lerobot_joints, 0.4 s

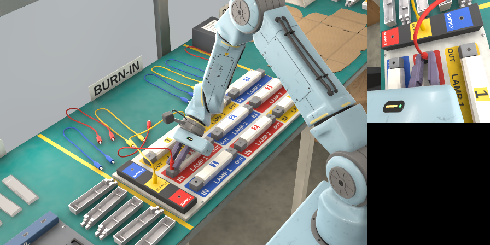R joints 17 52 7 111 45 66 6, 521 60 845, -1 82 -57, 100 0 -3, 10. Torso joints 518. Base. Camera -180 798 1750, 53 -59 -61, -77 -64 -4
{"j1.pos": 17.2, "j2.pos": 51.7, "j3.pos": 7.0, "j4.pos": 111.3, "j5.pos": 45.2, "j6.pos": 65.8, "j7.pos": 5.8, "grip.pos": 14, "t1.pos": 518.1, "forward.pos": 0.0, "left.pos": 0.0, "turn_left.pos": 0.0}

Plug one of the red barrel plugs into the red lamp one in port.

{"j1.pos": 16.8, "j2.pos": 51.5, "j3.pos": 6.7, "j4.pos": 111.5, "j5.pos": 45.3, "j6.pos": 65.2, "j7.pos": 6.2, "grip.pos": 0, "t1.pos": 517.0, "forward.pos": 0.0, "left.pos": 0.1, "turn_left.pos": 0.0}
